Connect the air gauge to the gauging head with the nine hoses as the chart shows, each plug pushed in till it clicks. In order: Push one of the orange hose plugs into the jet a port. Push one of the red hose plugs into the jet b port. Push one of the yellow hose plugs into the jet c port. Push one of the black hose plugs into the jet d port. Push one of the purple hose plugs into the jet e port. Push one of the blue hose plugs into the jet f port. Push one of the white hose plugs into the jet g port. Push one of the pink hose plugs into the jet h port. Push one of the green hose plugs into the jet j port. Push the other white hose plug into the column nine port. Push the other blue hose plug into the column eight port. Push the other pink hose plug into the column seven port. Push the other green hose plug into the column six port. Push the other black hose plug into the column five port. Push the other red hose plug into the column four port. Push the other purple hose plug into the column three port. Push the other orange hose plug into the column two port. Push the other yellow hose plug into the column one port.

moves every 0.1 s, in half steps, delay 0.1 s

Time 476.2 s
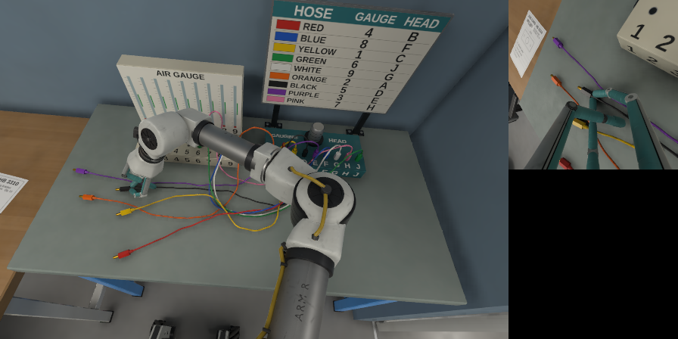C557 R422670339449586500586551499033t500553654i507501699m493503699e536601294

R501462504502492489500e483464506
R502446508503486479500
R505434513504476464500
R508426517507468451500
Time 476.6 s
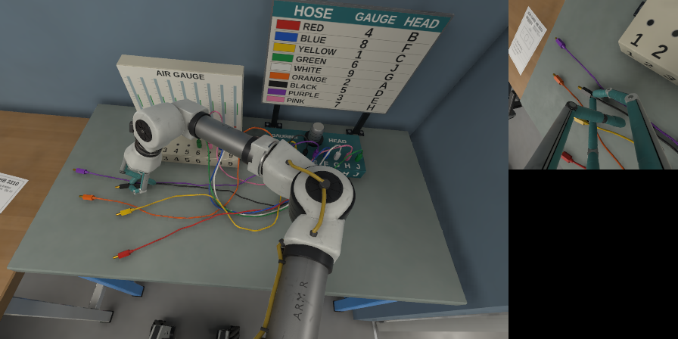C557 R423665340453588499588547503033t500553654i507501699m493503699e533595296

R512424518511462442500
R517426519518458436500
R523434519524456435500
R530440522528456436500
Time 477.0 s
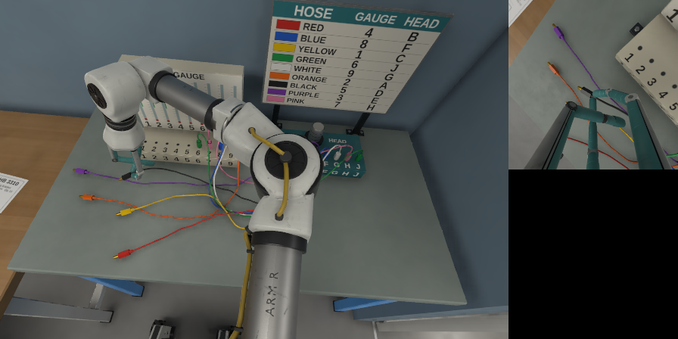C557 R427654343484599497595516525033t500553654i507501699m493503699e515579298

R536450524531456439500
R541460527536456442500
R546472528541456447500
R550480529546456450500
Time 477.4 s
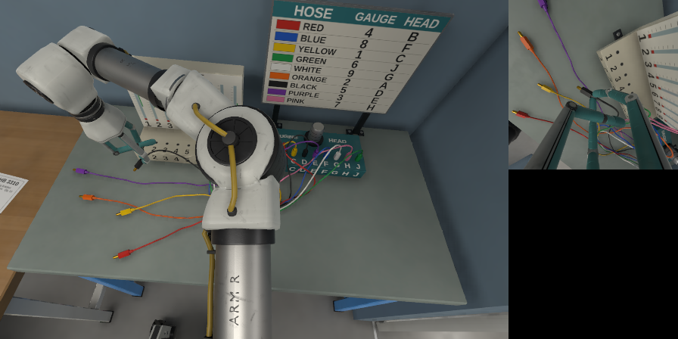C557 R436645349519597516584476549033t500553654i507501699m493503699e500565296

R555492532549456454500
R558502536552454457500e502446475
R559516542555454461500e505456478
R559524544554456465500e501472485
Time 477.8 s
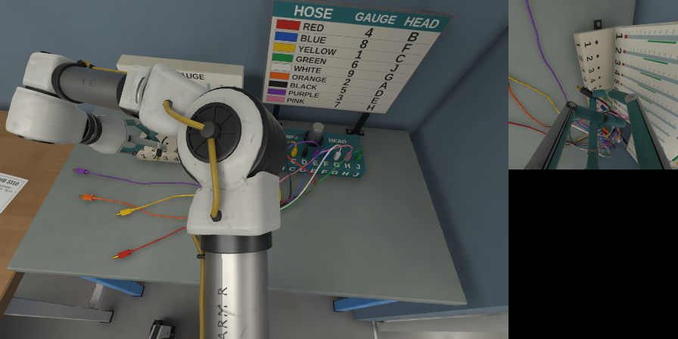C557 R446642357536579550557439556033t500553654i507501699m493503699e499554292

R551532544545464473500
R540534540535472482500
R528530534522482489500
R520524526513490495500
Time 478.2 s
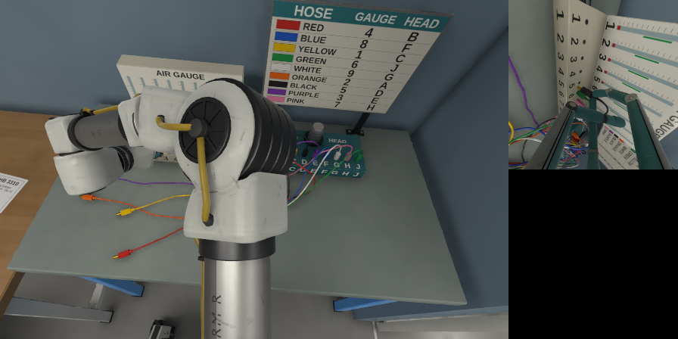C557 R456646367533555577532417545033t500553654i507501699m493503699e499551290

R512516518
R506508509
R501504504
hold
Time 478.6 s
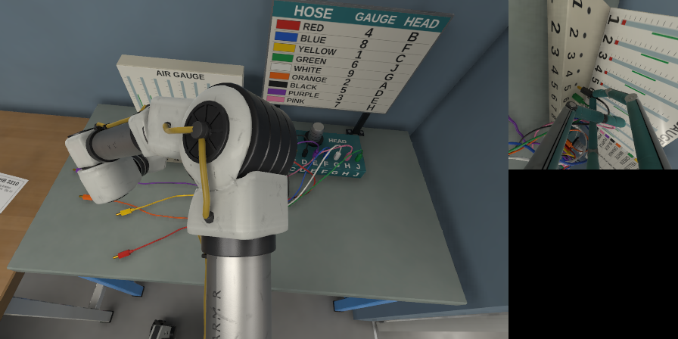C557 R459649372531549581528414542033t500553654i507501699m493503699e500553291

hold
hold
hold
R495502495502500501500
R494506493505500503500
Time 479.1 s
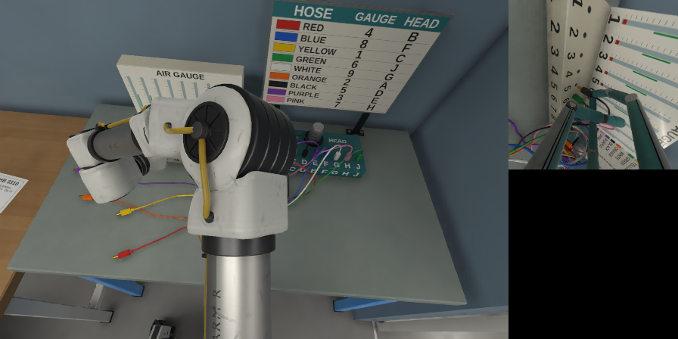C557 R459649372531549581528414542033t500553654i507501699m493503699e500554291

R497508495
R500506500
R503504503
R500504502
